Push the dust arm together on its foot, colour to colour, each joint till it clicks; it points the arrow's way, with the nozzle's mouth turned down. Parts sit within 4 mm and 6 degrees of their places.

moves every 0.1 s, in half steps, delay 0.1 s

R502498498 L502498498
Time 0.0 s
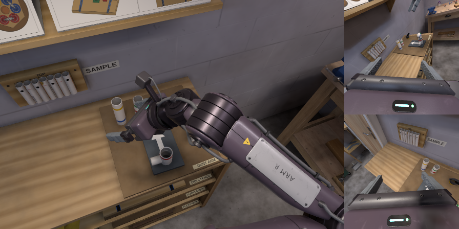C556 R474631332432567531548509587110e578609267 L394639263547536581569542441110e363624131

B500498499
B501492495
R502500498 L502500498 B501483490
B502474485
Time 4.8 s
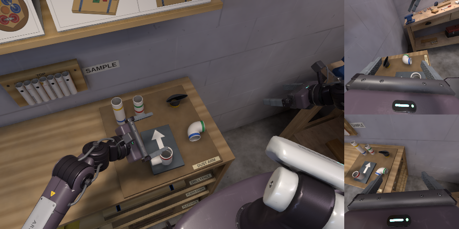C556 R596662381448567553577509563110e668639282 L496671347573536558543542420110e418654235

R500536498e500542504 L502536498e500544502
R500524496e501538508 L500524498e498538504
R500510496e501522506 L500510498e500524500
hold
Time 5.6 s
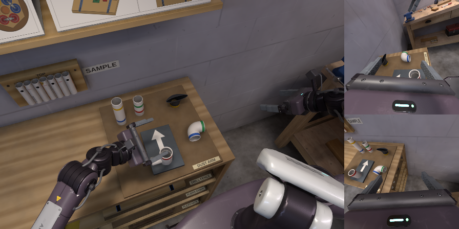C556 R596668381448567554577509563110e668646283 L496676347573536558543542420110e418661235

R489508509502492498500 L501506508496490498500
R478514523504484498500 L504510518496484496500
R468520536506476495500 L507516527493476495500
R457530549506470495500 L510522535489470493500
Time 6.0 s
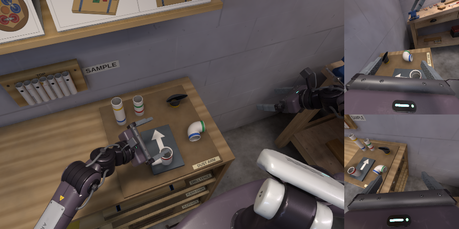C556 R591671386444567548569506572099e669644291 L497679351567536565553538424099e418665238

R448536558506468495500 L513526541489466493500
R445540563506468495500 L515528545489466493500
R443540563504470496500 L515528545491466493500
R443538563503470494500 L515530545491466493500
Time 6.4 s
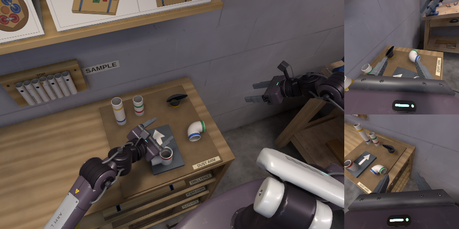C556 R579680401436568535549502587070e666644314 L500685361551539577573528438078e420676249

R443538563503470494500 L517530546491466493500
R443538563503472494500 L517528546491464493500
R442538561501472494500 L517528546491464493500
R442536561501470494500e423524601 L519528546493466493500
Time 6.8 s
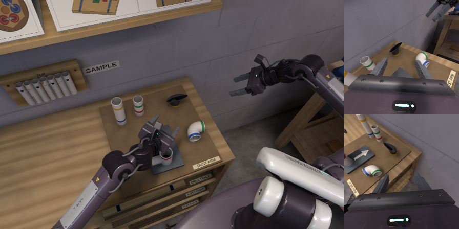C556 R567689415432571521528499596070e655651338 L504692372531543585588520457078e428687264

R440536561501470494500e412510598 L521528546493466493500
R440536561501470494500e398504594 L521530544493464493500
R442536557499468492500e379488588 L521528542493464491500
R447536548497470492500e371468575 L521528542493466491500
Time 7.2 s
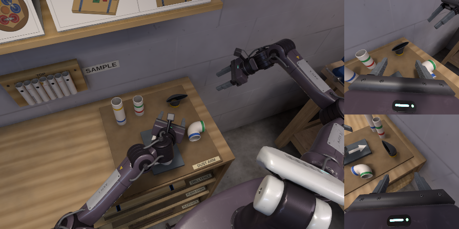C556 R554698429433574503504499600070e633651359 L510699383511546588597512481078e439696277

R456524541497476492500e370456559 L519528542495466492500
R475514527499482494500e394460538 L519528542495464492500
R488504515502490496500 L519528542495464492500
L521530544495466492500
